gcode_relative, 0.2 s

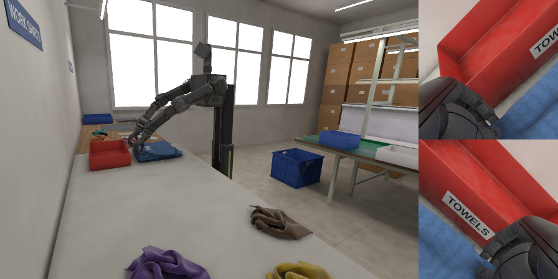R 576 -212 72, -7 0 -100, 100 1 -7, 3, tips 14 36 102, 18 52 105, 3 51 104, -10 48 103, -23 49 92. L 574 -11 71, -7 0 -100, -100 -1 7, 0, tips 14 -36 102, 18 -48 105, 3 -48 104, -11 -44 103, -23 -44 92. Base. Camera 827 1400 514, -48 -84 -24, -87 49 3

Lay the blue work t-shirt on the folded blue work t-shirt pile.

T1 G91 G1 X-2.6 Y0.0 Z14.1 A0.0 B-0.6 C-0.1 S0.0
T2 G91 G1 X-2.1 Y0.4 Z14.8
